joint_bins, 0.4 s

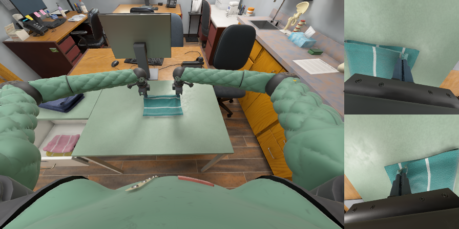R joints 73 31 -92 99 66 -78 -21, 779 -46 869, 13 0 -99, -99 -2 -13, 3. L joints 71 46 -91 104 66 -75 -28, 771 203 868, 14 0 -99, 99 2 14, 3. Torso joints 766. Base. Head 0 54. Camera 139 2 1514, 57 0 -82, 0 -100 0

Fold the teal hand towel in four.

124 126 122 122 113 139 130 11 121 125 126 121 112 138 130 5 128 128 128 128 128 128
